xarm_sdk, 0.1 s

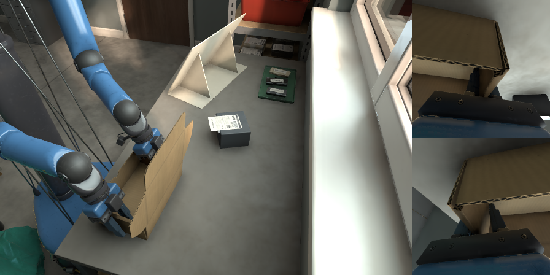R 569 -183 32, 43 0 -90, -15 99 -7, 36. L 535 54 26, 41 8 -91, -14 99 2, 13. Base. Camera 939 -392 738, -34 62 -71, 88 48 0
right.set_servo_cartesian([568.9, -182.6, 32.0, -175.7, 25.0, -169.3])
right.set_gripper_position(328)
left.set_servo_cartesian([534.7, 53.8, 26.3, 178.7, 24.4, -172.2])
left.set_gripper_position(116)
base.move(0.0, 0.0, 0.0)

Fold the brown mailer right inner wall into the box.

right.set_servo_cartesian([570.3, -183.4, 31.5, -175.7, 25.0, -169.3])
right.set_gripper_position(2)
left.set_servo_cartesian([534.7, 55.4, 16.9, 175.6, 25.3, -173.2])
left.set_gripper_position(0)
base.move(0.0, 0.1, 0.0)
